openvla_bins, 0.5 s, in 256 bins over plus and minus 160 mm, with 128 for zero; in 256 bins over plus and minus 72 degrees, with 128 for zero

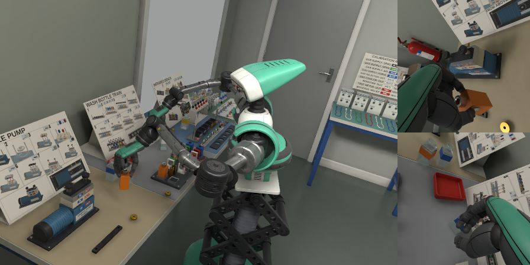R -223 -7 1705, -17 89 42, -80 12 -59, 11, tips 15 35 124, 24 61 125, 6 60 125, -10 40 66, -22 39 59. L -277 155 1232, -9 98 19, 95 3 32, 15, tips 15 -25 124, 15 -66 125, 7 -45 63, -10 -43 56, -22 -42 51. Base. Camera 882, 17 -89 -42

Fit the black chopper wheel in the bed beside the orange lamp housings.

113 109 171 134 103 116 34 127 125 128 128 127 129 128 129 129 128 128 128 128 128 128 128 128 128 128 128 128 0 128 128 128 128 128 128 128 128 128 128 128 128 128 128 128 128 128 128
